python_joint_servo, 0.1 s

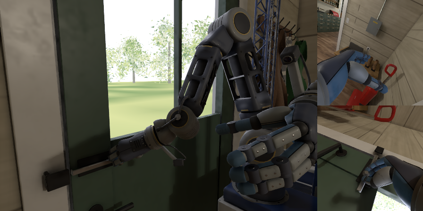R joints 75 14 58 143 -129 47 79, 554 -387 1104, -5 -81 -59, 100 -6 0, 12, tips 12 28 104, 17 54 105, 3 51 104, -10 48 102. L joints -64 -14 -38 141 31 -30 50, 617 -28 1264, 58 -76 -29, -78 -62 5, 81, tips 13 10 103, 18 -89 104, 3 -89 105, -11 -90 102. Torso joints 592. Camera 825 78 1341, -66 -73 -15, -74 67 -1
right.servo_j([1.312, 0.236, 1.019, 2.491, -2.251, 0.820, 1.372])
right.gripper.move(0.012)
right.move_thumb(0.012, 0.028, 0.104)
right.move_index(0.017, 0.054, 0.105)
right.move_middle(0.003, 0.051, 0.104)
right.move_ring(-0.010, 0.048, 0.102)
left.servo_j([-1.124, -0.244, -0.660, 2.466, 0.546, -0.528, 0.866])
left.gripper.move(0.081)
left.move_thumb(0.013, 0.010, 0.103)
left.move_index(0.018, -0.089, 0.104)
left.move_middle(0.003, -0.089, 0.105)
left.move_ring(-0.011, -0.090, 0.102)
torso.move(0.592)

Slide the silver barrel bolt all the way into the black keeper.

right.servo_j([1.245, 0.297, 1.001, 2.431, -2.201, 0.861, 1.309])
right.gripper.move(0.000)
right.move_thumb(0.015, 0.045, 0.098)
right.move_index(0.017, 0.042, 0.101)
right.move_middle(0.004, 0.047, 0.103)
